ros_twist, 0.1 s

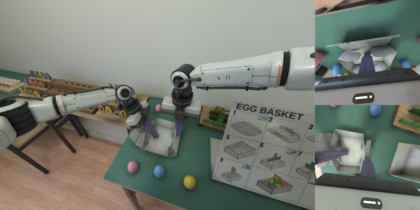R 479 -14 85, -1 -6 -100, -13 -99 6, 0. L 494 91 19, -6 -51 -86, 99 -12 1, 0. Base. Camera 149 16 506, 75 14 -64, 19 -98 0

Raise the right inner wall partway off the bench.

right_twist: {linear: {x: -0.023, y: -0.163, z: -0.043}, angular: {x: 0.00, y: 0.00, z: 0.00}}
right_gripper: {position: 0.000}
left_twist: {linear: {x: 0.000, y: 0.000, z: 0.000}, angular: {x: 0.00, y: 0.00, z: 0.00}}
left_gripper: {position: 0.000}
cmd_vel: {linear: {x: 0.000, y: 0.000}, angular: {z: 0.00}}
